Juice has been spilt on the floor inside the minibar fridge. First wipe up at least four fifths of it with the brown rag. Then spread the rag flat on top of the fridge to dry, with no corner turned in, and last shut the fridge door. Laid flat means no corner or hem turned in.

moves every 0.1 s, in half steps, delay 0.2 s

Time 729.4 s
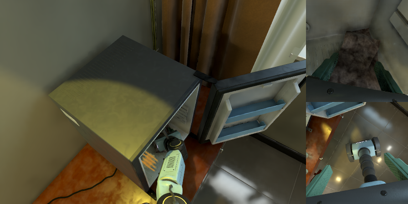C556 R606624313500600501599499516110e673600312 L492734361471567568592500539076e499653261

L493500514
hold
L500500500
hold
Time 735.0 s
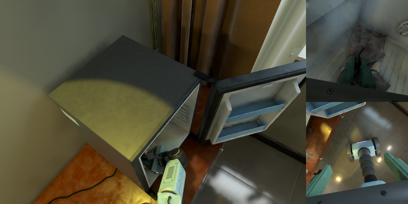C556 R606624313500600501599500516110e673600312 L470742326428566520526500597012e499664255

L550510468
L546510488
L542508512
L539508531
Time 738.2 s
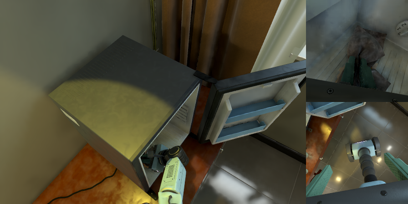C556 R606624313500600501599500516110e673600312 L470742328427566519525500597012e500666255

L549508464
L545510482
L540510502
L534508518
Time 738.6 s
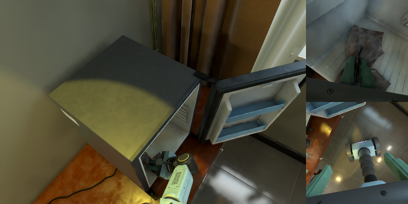C556 R606624313500600501599499516110e673600312 L479742320427566519525500597012e498665251

L528510526
L515510519
hold
hold
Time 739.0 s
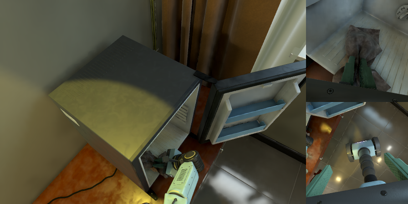C556 R606624313500600501599499516110e673600312 L484742324427566518524501597012e500667254

hold
hold
L509494502
L516478504
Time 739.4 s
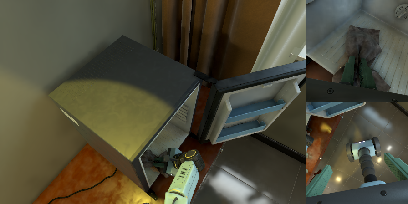C556 R606624313500600501599499516110e673600312 L485742324427566518525501597012e501667255

L521462509499502498500
L532454510500508500500
L543458513500518500500
L552468515499526498500
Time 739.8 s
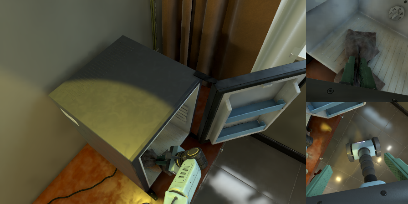C556 R606624313500600501599499516110e673600312 L488737326428567520527501596012e500666254

L557476518498532499500
L561478519498536499500
L561478519499538498500e493482496
L560478515499536496500
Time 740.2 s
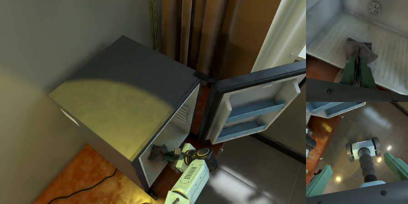C556 R606624313500600501599499516110e673600312 L500730329434568533545501589012e498663253

L551482513499532496500
L540488512499524498500
L522492506500514500500
L509498504
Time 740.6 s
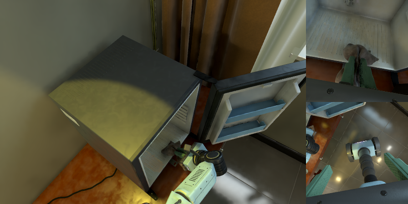C556 R606624313500600501599499516110e673600312 L511726332445569547565500576012e497660252

hold
hold
L500500500500504500500
hold
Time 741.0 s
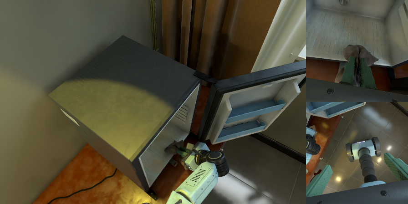C556 R606624313500600501599499516110e673600312 L513725333447569549568500574011e497660253

hold
hold
hold
hold
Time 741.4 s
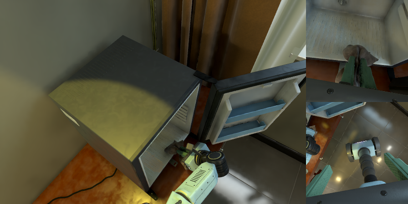C556 R606624313500600501599499516110e673600312 L513725333447569550569500573011e497660252

hold
L515478494497510497500
L532454487495520495500
L547432481492528494500
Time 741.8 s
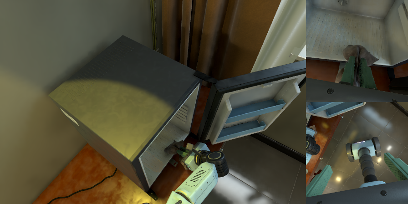C556 R606624313500600501599499516110e673600312 L513725332447569550569501572011e497660252

L556422479490532492500
L560416478488536493500
L560414478488536493500
L553410480490532492500e491452488
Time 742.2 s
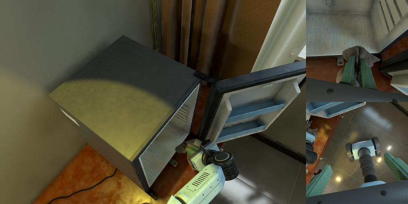C556 R606624313500600501599499516110e673600312 L524709328462574555582501557011e493653248

L541406483490526492500
L527402491488516495500
L514398496488508495500
L506394500488504495500
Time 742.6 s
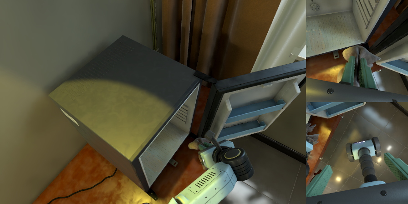C556 R606624313500600501599499516110e673600312 L534690324477580555592500539011e490644244

L502392499490502494500
L500392500491502496500
L501392502493502498500
L501392502495500497500e512456524
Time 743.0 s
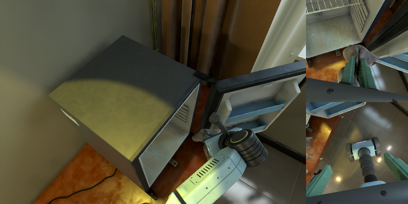C556 R606624313500600501599499516110e673600312 L535670324480584550593500537011e491636247

L500392500e514452521
L500392500e516454523
L500394500e518454522
L497396503e520438511
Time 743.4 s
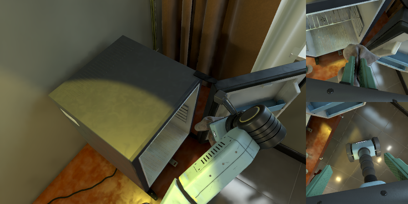C556 R606624313500600501599499516110e673600312 L535644324481586547593500537011e493627251

L492400508502500501500e518428497
L477408516505496503500e518430491
L462420527509494504500e515452496
L441434543512490507500e511474501
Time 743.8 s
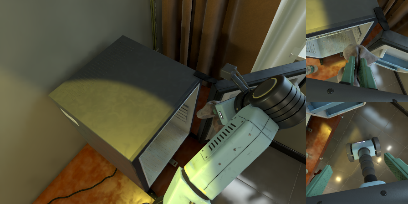C556 R606624313500600501599499516110e673600312 L534624325481586547593500537011e497614254

L427448552515488509500
L421460560517488510500
L417472563517488510500
L415484568515486509500
